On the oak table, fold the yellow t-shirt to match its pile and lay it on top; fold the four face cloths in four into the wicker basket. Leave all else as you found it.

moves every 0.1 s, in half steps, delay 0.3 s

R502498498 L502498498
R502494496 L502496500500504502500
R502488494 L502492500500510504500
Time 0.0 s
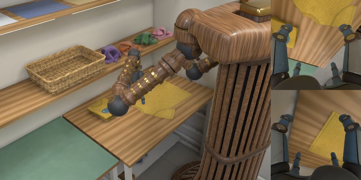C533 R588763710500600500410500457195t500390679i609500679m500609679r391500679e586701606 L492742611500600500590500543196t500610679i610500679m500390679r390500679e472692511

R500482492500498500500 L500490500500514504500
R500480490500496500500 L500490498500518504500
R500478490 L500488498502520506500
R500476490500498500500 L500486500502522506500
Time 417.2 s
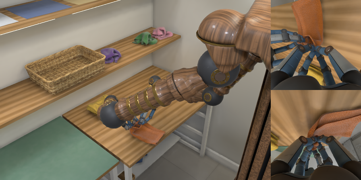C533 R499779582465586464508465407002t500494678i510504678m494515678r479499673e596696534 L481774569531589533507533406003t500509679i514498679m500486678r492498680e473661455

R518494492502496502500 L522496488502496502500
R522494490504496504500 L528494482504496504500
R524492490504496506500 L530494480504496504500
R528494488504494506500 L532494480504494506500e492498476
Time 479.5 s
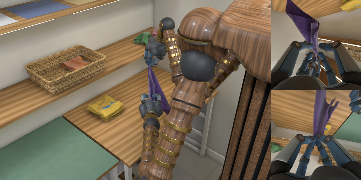C533 R516680601471591528406479473000t500488677i511496680m499508679r491498680e565686511 L514719559504517598429569491034t500526679i526500679m500473679r474500679e507688387

hold
hold
hold
hold
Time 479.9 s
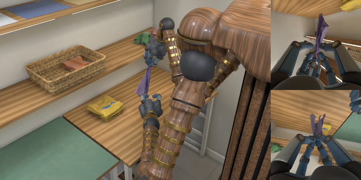C533 R516680601471591528406479473000t500488677i511496680m499508679r491498680e565686511 L514719559504517598429569491034t500526679i526500679m500473679r474500679e507689387

hold
hold
hold
hold
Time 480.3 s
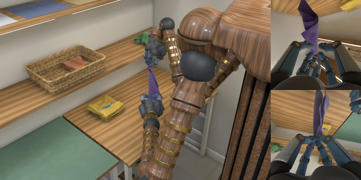C533 R516680601471591528406479473000t500488677i511496680m499508679r491498680e565686511 L514719559504517598429569491034t500526679i526500679m500473679r474500679e507688387

hold
hold
hold
hold
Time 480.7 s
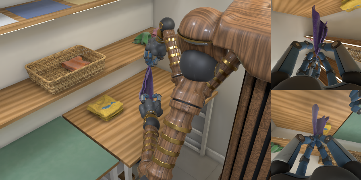C533 R516680601471591528406479473000t500488677i511496680m499508679r491498680e565686511 L514719559504517598429569491034t500526679i526500679m500473679r474500679e507688387

hold
hold
hold
hold
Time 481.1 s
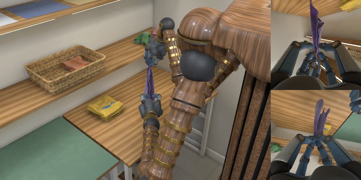C533 R516680601471591528406479473000t500488677i511496680m499508679r491498680e565686511 L514719559504517598429569491034t500526679i526500679m500473679r474500679e507688387

hold
hold
hold
hold
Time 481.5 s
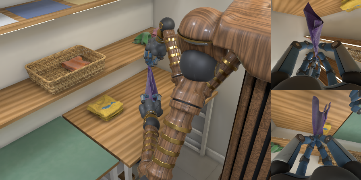C533 R516680601471591528406479473000t500488677i511496680m499508679r491498680e565686511 L514719559504517598429569491034t500526679i526500679m500473679r474500679e507689387

hold
hold
hold
hold
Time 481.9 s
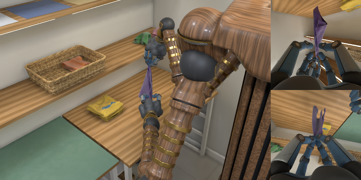C533 R516680601471591528406479473000t500488677i511496680m499508679r491498680e565686511 L514719559504517598429569491034t500526679i526500679m500473679r474500679e507689387

hold
hold
hold
hold
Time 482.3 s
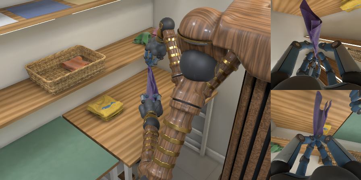C533 R516680601471591528406479473000t500488677i511496680m499508679r491498680e565686511 L514719559504517598429569491034t500526679i526500679m500473679r474500679e507688387

hold
hold
hold
hold
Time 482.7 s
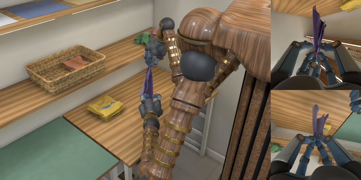C533 R516680601471591528406479473000t500488677i511496680m499508679r491498680e565686511 L514719559504517598429569491034t500526679i526500679m500473679r474500679e507689387

hold
hold
hold
hold
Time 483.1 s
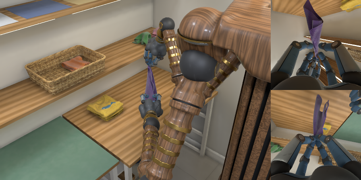C533 R516680601471591528406479473000t500488677i511496680m499508679r491498680e565686511 L514719559504517598429569491034t500526679i526500679m500473679r474500679e507688387

hold
hold
hold
hold
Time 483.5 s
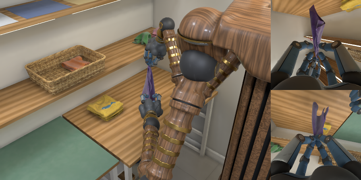C533 R516680601471591528406479473000t500488677i511496680m499508679r491498680e565686511 L514719559504517598429569491034t500526679i526500679m500473679r474500679e507689387

hold
hold
hold
hold
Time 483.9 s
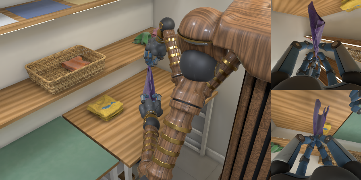C533 R516680601471591528406479473000t500488677i511496680m499508679r491498680e565686511 L514719559504517598429569491034t500526679i526500679m500473679r474500679e507688387

hold
hold
hold
hold
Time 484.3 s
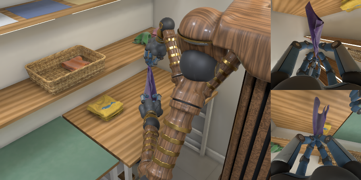C533 R516680601471591528406479473000t500488677i511496680m499508679r491498680e565686511 L514719559504517598429569491034t500526679i526500679m500473679r474500679e507689387

hold
hold
hold
hold
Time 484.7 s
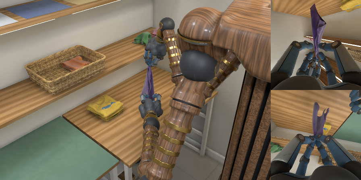C533 R516680601471591528406479473000t500488677i511496680m499508679r491498680e565686511 L514719559504517598429569491034t500526679i526500679m500473679r474500679e507689387

hold
hold
hold
hold
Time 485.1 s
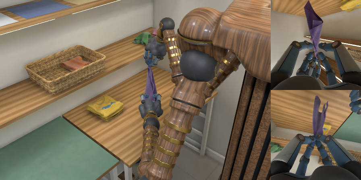C533 R516680601471591528406479473000t500488677i511496680m499508679r491498680e565686511 L514719559504517598429569491034t500526679i526500679m500473679r474500679e507689387

hold
hold
hold
hold
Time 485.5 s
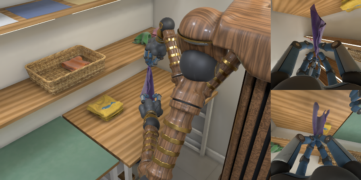C533 R516680601471591528406479473000t500488677i511496680m499508679r491498680e565686511 L514719559504517598429569491034t500526679i526500679m500473679r474500679e507689387

hold
hold
hold
hold
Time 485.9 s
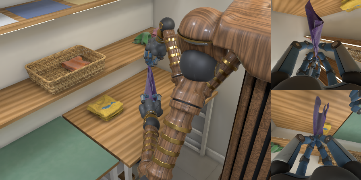C533 R516680601471591528406479473000t500488677i511496680m499508679r491498680e565686511 L514719559504517598429569491034t500526679i526500679m500473679r474500679e507688387

hold
hold
hold
hold
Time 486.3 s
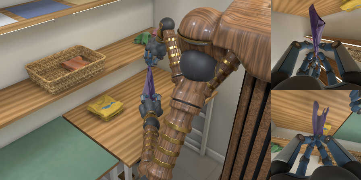C533 R516680601471591528406479473000t500488677i511496680m499508679r491498680e565686511 L514719559504517598429569491034t500526679i526500679m500473679r474500679e507689387

hold
hold
hold
hold
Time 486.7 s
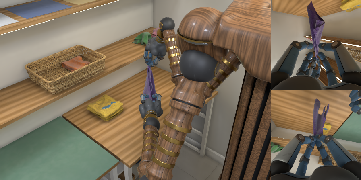C533 R516680601471591528406479473000t500488677i511496680m499508679r491498680e565686511 L514719559504517598429569491034t500526679i526500679m500473679r474500679e507688387

hold
hold
hold
hold
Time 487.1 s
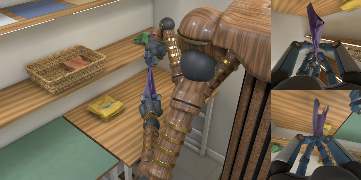C533 R516680601471591528406479473000t500488677i511496680m499508679r491498680e565686511 L514719559504517598429569491034t500526679i526500679m500473679r474500679e507689387

hold
hold
hold
hold
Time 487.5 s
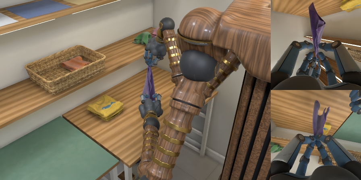C533 R516680601471591528406479473000t500488677i511496680m499508679r491498680e565686511 L514719559504517598429569491034t500526679i526500679m500473679r474500679e507688387

hold
hold
hold
hold
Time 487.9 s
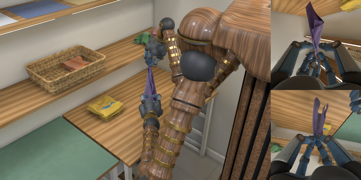C533 R516680601471591528406479473000t500488677i511496680m499508679r491498680e565686511 L514719559504517598429569491034t500526679i526500679m500473679r474500679e507689387

hold
hold
hold
hold
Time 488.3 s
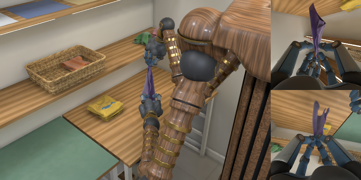C533 R516680601471591528406479473000t500488677i511496680m499508679r491498680e565686511 L514719559504517598429569491034t500526679i526500679m500473679r474500679e507688387

hold
hold
hold
hold
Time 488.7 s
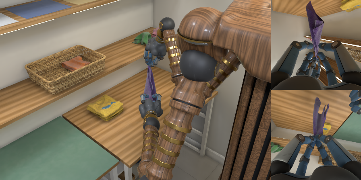C533 R516680601471591528406479473000t500488677i511496680m499508679r491498680e565686511 L514719559504517598429569491034t500526679i526500679m500473679r474500679e507689387

hold
hold
hold
hold
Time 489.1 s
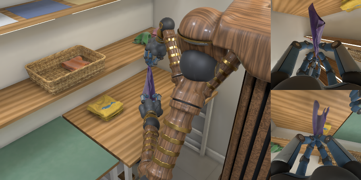C533 R516680601471591528406479473000t500488677i511496680m499508679r491498680e565686511 L514719559504517598429569491034t500526679i526500679m500473679r474500679e507689387

hold
hold
hold
hold
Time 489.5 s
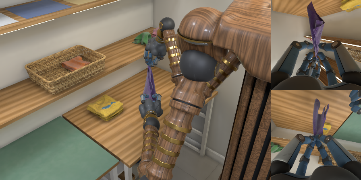C533 R516680601471591528406479473000t500488677i511496680m499508679r491498680e565686511 L514719559504517598429569491034t500526679i526500679m500473679r474500679e507689387

hold
hold
hold
hold
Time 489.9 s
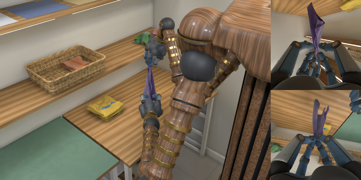C533 R516680601471591528406479473000t500488677i511496680m499508679r491498680e565686511 L514719559504517598429569491034t500526679i526500679m500473679r474500679e507689387

Le488496502
hold
Le488496504
hold
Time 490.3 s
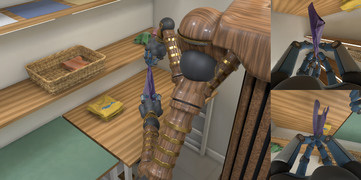C533 R516680601471591528406479473000t500488677i511496680m499508679r491498680e565686511 L514719559504517598429569491034t500526679i526500679m500473679r474500679e507688387

Le486496504
hold
Le486494504
hold
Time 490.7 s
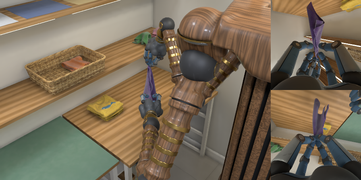C533 R516680601471591528406479473000t500488677i511496680m499508679r491498680e565686511 L514719559504517598429569491034t500526679i526500679m500473679r474500679e505688388

Le486494504
hold
Le484494504
hold
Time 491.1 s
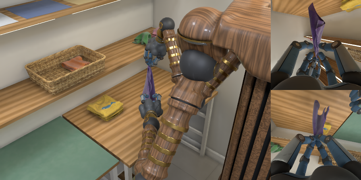C533 R516680601471591528406479473000t500488677i511496680m499508679r491498680e565686511 L514719559504517598429569491034t500526679i526500679m500473679r474500679e503687388

Le482494504
Le478492506
Le478492506
Le480492506
